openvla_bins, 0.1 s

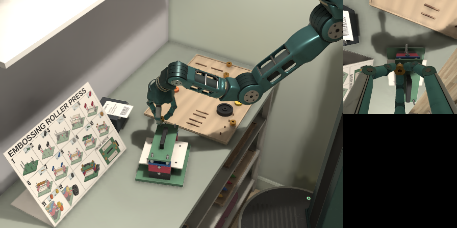R -38 13 1759, -1 76 66, 77 43 -48, 20, tips 0 -19 152, 16 9 152, -16 9 152. Base. Camera 1303, 1 -76 -65

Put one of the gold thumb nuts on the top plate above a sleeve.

128 129 129 128 128 128 9 128 128 128 128 128 128 128 128 128 128 128 128
